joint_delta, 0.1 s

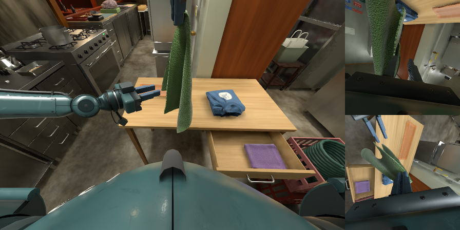R joints 129 16 -83 93 94 -98 143, 446 -10 1298, 57 0 -82, 75 42 52, 3. L joints 105 60 -125 129 128 18 -42, 453 68 1088, 56 -82 -15, 82 57 -1, 30. Torso joints 421. Base. Head 0 49. Camera 107 0 1346, 66 0 -75, 0 -100 0

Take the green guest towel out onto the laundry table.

R500500500500500500501499 L495483505486503504504500 B500500500 E500500
